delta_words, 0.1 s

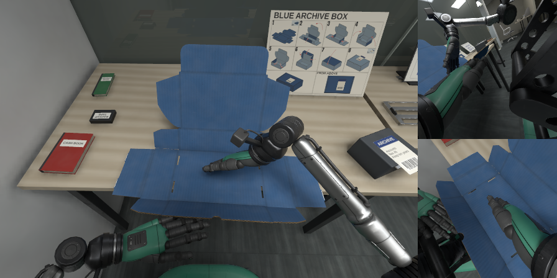R 45 480 201, -22 75 -62, -51 46 73, 29, tips 55 104 74, 27 143 97, 4 153 102, -18 148 94, -40 123 85. L -77 552 79, 51 86 -2, -81 46 -37, 30, tips 55 -104 74, 27 -143 97, 5 -154 100, -17 -142 101, -40 -121 87. Base. Head 0 45. Camera 1293, 0 79 62, 100 0 0

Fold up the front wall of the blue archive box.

R right 3 down 10 near 2 tipnear 5 tipright 1 open 1t501499500i500500500m500499501r483490508l500501500 L right 2 up 9 away 37 tipaway 12 ccw 1 tipleft 4 open 1t501500500i500500501m499500501r499497496l500498498 B500500500 E501500
